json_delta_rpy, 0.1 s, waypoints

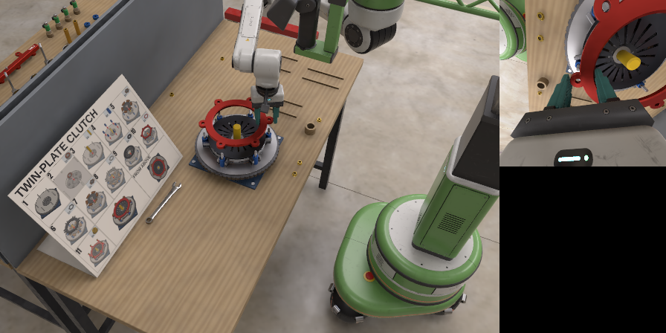R 558 147 147, 0 -1 -100, 87 49 -1, 45. Base. Camera 165 1132 1250, 26 -56 -79, -91 -42 0

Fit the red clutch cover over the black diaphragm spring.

{"arm": {"position": {"x": -2.2, "y": 2.7, "z": -20.6}, "rotation": {"roll": 0.3, "pitch": -0.5, "yaw": 0.7}, "grip": 0.37}, "base": {"forward": 0.0, "left": -0.4, "turn_left": 0.0}}
